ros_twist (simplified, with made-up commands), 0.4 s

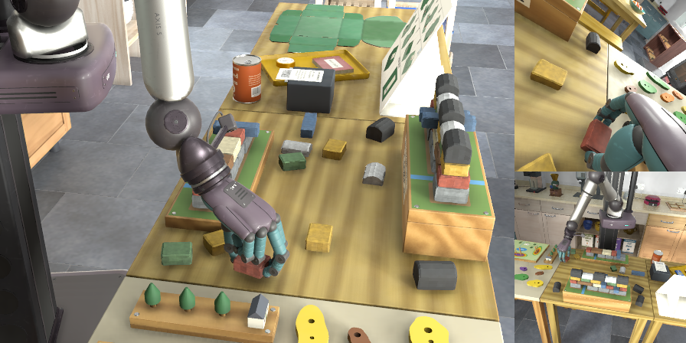R 391 -387 27, 1 0 -100, 85 -52 1, 40, tips 15 18 124, 24 73 125, 6 73 125, -10 40 64, -21 40 58. Base. Camera 332 -1174 627, 7 87 -49, 100 -8 0

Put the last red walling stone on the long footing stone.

twist: {linear: {x: 0.004, y: 0.187, z: 0.091}, angular: {x: 0.00, y: 0.00, z: 0.14}}
gripper: {position: 0.025}
thumb: {thumb_x: 0.000, thumb_y: 0.005, thumb_z: -0.002}
index: {index_x: -0.003, index_y: -0.010, index_z: -0.001}
middle: {middle_x: 0.000, middle_y: -0.009, middle_z: -0.002}
ring: {ring_x: 0.000, ring_y: -0.001, ring_z: -0.011}
little: {little_x: -0.001, little_y: -0.001, little_z: -0.007}
cmd_vel: {linear: {x: 0.000, y: 0.000}, angular: {z: 0.000}}
